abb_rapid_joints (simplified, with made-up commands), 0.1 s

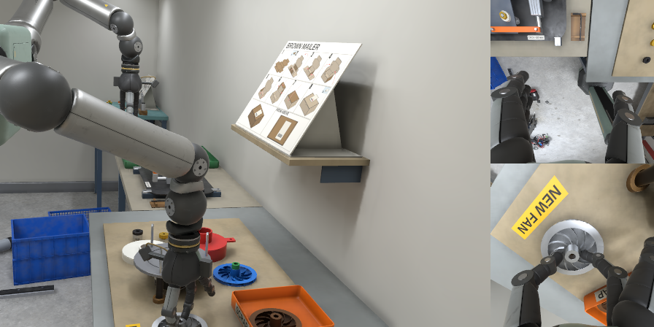R joints 90 64 -115 92 -66 -1 61, 490 -442 50, 0 -1 -100, 54 84 -1, 28, tips 0 -24 145, 23 103 129, 0 21 147, -23 103 129. L joints -8 132 7 126 -60 30 -130, 399 391 313, 0 0 -100, 0 -100 0, 126, tips 0 76 145, 23 -74 147, 0 -74 147, -23 -74 147. Torso joints 826. Base. Camera 372 -1280 572, 25 94 -23, 97 -24 8
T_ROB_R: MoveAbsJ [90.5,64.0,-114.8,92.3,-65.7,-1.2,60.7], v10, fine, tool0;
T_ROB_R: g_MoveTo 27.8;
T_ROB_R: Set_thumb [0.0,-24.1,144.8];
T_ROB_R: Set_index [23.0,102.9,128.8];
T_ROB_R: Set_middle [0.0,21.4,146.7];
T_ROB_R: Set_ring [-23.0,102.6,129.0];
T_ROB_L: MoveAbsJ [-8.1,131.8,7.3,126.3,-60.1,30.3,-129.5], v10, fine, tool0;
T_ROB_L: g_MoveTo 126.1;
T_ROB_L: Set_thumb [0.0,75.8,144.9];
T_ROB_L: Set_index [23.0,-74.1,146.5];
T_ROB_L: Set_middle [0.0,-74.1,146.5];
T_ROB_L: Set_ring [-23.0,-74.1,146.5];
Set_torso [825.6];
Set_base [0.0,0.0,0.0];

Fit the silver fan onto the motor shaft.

T_ROB_R: MoveAbsJ [90.2,63.9,-114.8,92.3,-65.5,-1.3,60.7], v20, fine, tool0;
T_ROB_R: g_MoveTo 21.0;
T_ROB_R: Set_thumb [0.0,-19.6,143.8];
T_ROB_R: Set_index [23.0,101.9,129.8];
T_ROB_R: Set_middle [0.0,15.9,145.2];
T_ROB_R: Set_ring [-23.0,101.6,130.1];
Set_base [0.0,0.1,0.0];
